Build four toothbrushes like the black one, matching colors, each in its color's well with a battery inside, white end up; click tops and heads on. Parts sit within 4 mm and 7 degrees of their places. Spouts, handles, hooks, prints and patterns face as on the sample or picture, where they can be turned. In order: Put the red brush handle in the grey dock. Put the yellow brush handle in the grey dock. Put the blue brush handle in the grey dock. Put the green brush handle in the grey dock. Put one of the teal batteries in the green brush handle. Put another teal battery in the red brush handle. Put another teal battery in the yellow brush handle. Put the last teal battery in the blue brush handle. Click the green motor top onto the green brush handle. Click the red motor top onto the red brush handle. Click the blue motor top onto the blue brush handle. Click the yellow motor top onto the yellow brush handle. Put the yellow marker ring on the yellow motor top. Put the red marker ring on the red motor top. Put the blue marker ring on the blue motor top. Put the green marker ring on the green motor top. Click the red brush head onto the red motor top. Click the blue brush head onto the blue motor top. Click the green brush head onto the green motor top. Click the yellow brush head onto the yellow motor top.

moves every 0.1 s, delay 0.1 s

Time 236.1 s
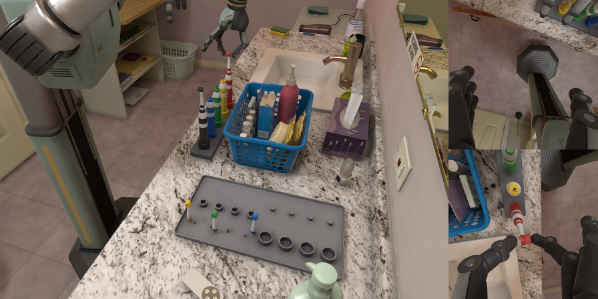C540 R505606508487599504406486532021t500481644i523587641m500519647r477590639e465520445 L459579528500600500494500400126t500576645i523426647m500426647r477426647e431509598

R499491495t500498501r500508493
R500486490500501500500i500513490r500505495
R501488475499504500500
R502494459499508500500
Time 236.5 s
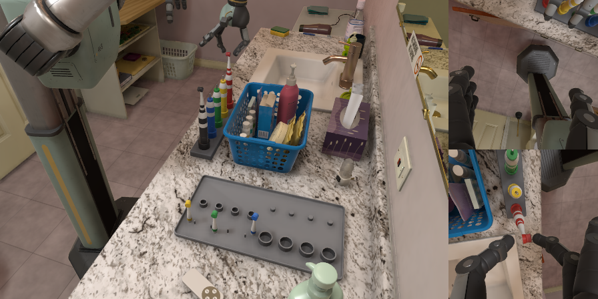C540 R506602505487599504407486533025t500478645i523595636m500521647r477598633e464518443 L459579528500600500494500400126t500576645i523426647m500426647r477426647e431509598

R504499444499512499500i500504496r500507494
R505501436499515499500i500503497
R505502432498518500500i500503497r500504496e499497446
R505502432497520500500i500503498
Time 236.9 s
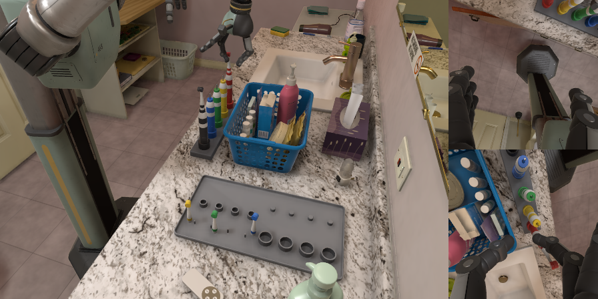C540 R509602481489599505415488551025t500478645i523599632m500521647r477603629e466516423 L460579528500600500494500400126t500576645i523426647m500426647r477426647e431509598

R504501435497521499500
R505501435498522499500i500503497
R505502433498523499500i500502498
R505502432498524499500e486504458
